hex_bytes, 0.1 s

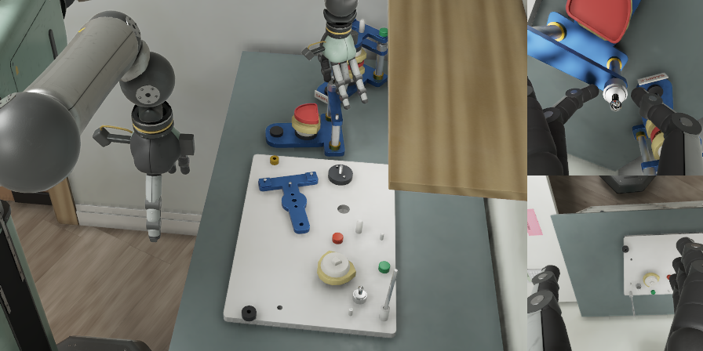R -163 845 823, 0 100 0, 9 0 100, 126, tips 0 -75 145, 23 74 147, 0 74 147, -23 74 147. L 169 1091 1454, -1 100 1, -46 -1 89, 37, tips 0 28 145, 23 -97 134, 0 -26 146, -23 -103 129. Base. Camera 1223, 0 70 72, 100 0 0

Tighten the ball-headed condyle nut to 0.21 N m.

8008008008008008000008008008008008008008008008008008008007FE7F87FF7E780452CB40800800800800800800800800800800800800800800800
